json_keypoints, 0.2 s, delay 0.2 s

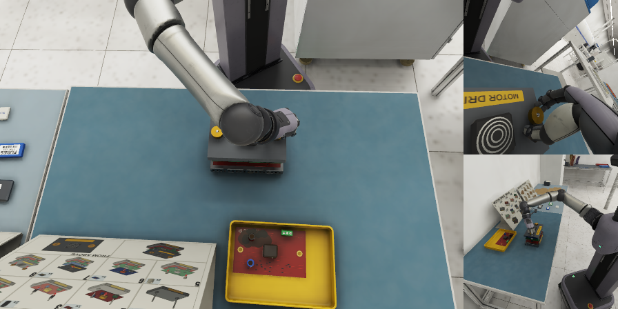R 476 -269 120, 0 -1 -100, -8 100 -1, 33, tips 13 16 105, 20 62 105, 5 62 105, -8 34 55. Base. Camera 711 -471 775, -34 13 -93, 47 88 -5
{"arm": {"points": [476.7, -267.8, 240.1, 478.5, -295.6, 120.5, 474.2, -243.1, 119.8], "thumb": [12.7, 16.4, 104.7], "index": [19.9, 61.7, 105.4], "middle": [5.2, 61.6, 105.1], "ring": [-8.2, 33.8, 55.2]}, "base": [0.0, 0.0, 0.000]}

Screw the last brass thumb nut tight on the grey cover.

{"arm": {"points": [476.7, -267.1, 240.2, 492.8, -287.5, 120.1, 460.7, -245.5, 120.3], "thumb": [12.8, 16.5, 104.7], "index": [19.9, 61.5, 105.3], "middle": [5.2, 61.8, 105.2], "ring": [-8.2, 33.6, 54.4]}, "base": [0.0, 0.1, 0.000]}
